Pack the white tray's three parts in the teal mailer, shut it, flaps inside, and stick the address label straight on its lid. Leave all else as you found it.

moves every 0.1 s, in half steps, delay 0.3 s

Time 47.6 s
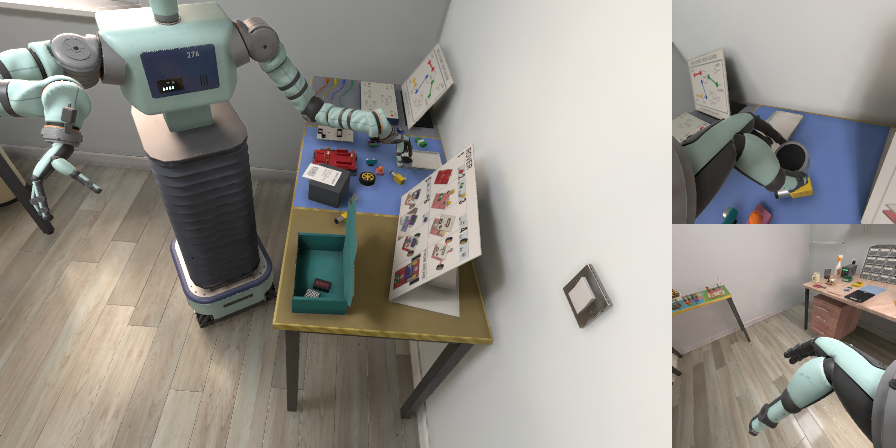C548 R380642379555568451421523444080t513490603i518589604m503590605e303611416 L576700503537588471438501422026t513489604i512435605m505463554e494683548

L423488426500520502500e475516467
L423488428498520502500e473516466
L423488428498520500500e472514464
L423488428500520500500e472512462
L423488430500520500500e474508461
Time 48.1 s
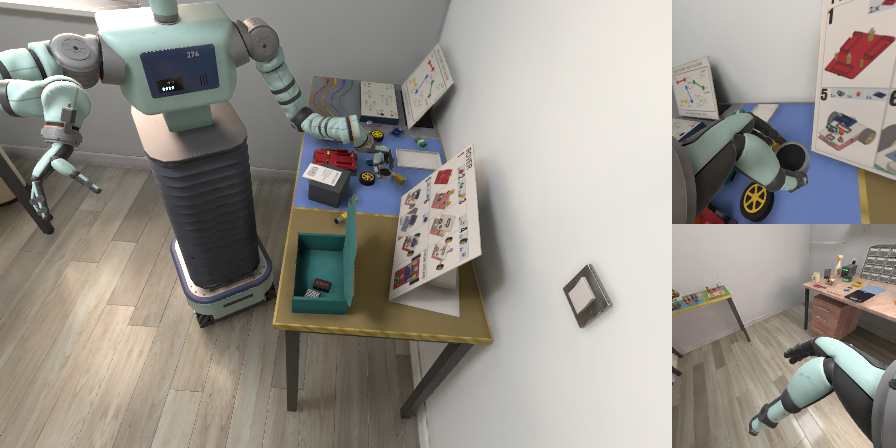C548 R380642379555568451421523444080t513490603i518589604m503590605e303610416 L555697482531588465424501435027t513489604i512435605m505463553e486689540

L421490431500520502500e476506463
L421490431500522502500
L423490432498524500500
L423492432498524500500e481502466
L423492432500524502500e485500466
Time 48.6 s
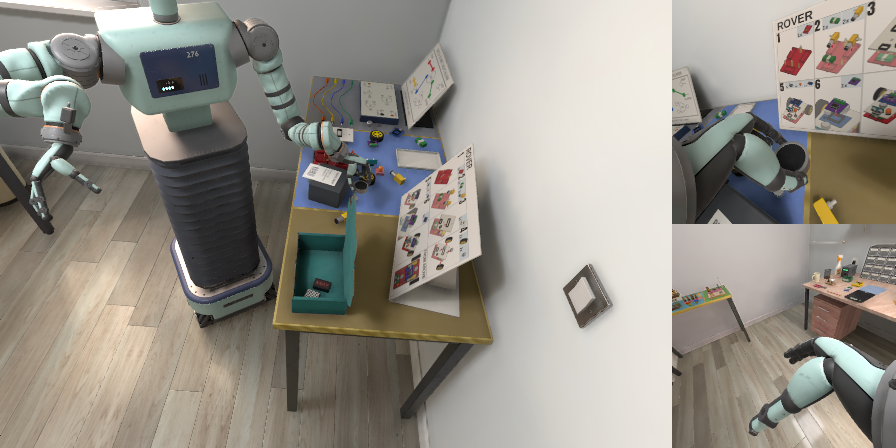C548 R380642378555568451421523444080t513490603i518589604m503590605e303610416 L533695462524589460413501450027t513489604i512435605m505463553e479692529

L425494430500526502500e489496465
L431498425498530500500e501492465
L446502417498532500500e525484464
L463506410500534502500e541474460
L484510405500536502500e550464456
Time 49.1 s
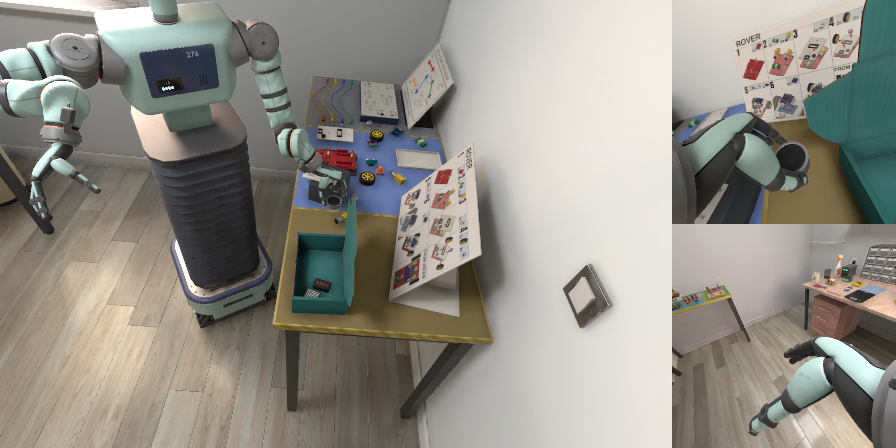C548 R380642378555568451421523444080t513490603i518589604m503590605e303610416 L512693441514589456404501472027t513489604i512435605m505463553e473692519

L502512405498534502500e556458457
L515512419498530502500
L521508438498524500500
L519504461498516500500
L513502478498508500500
